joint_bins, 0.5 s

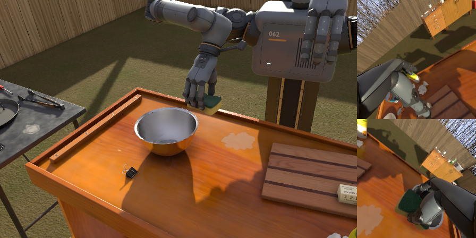R joints 62 97 -41 131 -102 80 -113, 450 -207 159, 0 0 -100, 98 -20 0, 42, tips 17 16 124, 26 75 125, 6 73 125, -15 75 122. L joints 105 62 -55 107 87 -100 68, 536 80 395, 0 0 -100, -100 0 0, 96, tips 17 13 122, 29 -106 123, 6 -107 125, -18 -107 121. Torso joints 618. Camera 1245 103 670, -74 -38 -56, -41 91 -7

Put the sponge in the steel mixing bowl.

105 140 119 76 133 85 70 71 128 128 128 128 128 128 128 128 128 128 128 128 128 128 128 128 128 128 128 255 128 128 128 128 128 128 128 128 128 128 128 128 128
